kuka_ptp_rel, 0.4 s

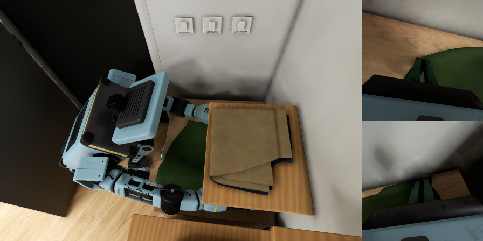R joints 134 20 -118 40 -100 31 -137, 890 -293 638, 74 -6 -67, -8 -100 0, 9. L joints 107 -8 -22 44 6 -73 17, 830 79 638, 57 -4 -82, -8 -100 -1, 11. Torso joints 138. Base. Camera 595 -522 1817, -12 50 -86, 99 6 -10

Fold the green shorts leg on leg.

R: PTP_REL {A1 5.27, A2 3.51, A3 -1.41, A4 8.87, A5 -3.40, A6 2.90, A7 5.80}
R: GRIP(3.7)
L: PTP_REL {A1 -0.07, A2 0.55, A3 0.28, A4 4.51, A5 0.04, A6 -3.34, A7 0.09}
L: GRIP(6.0)
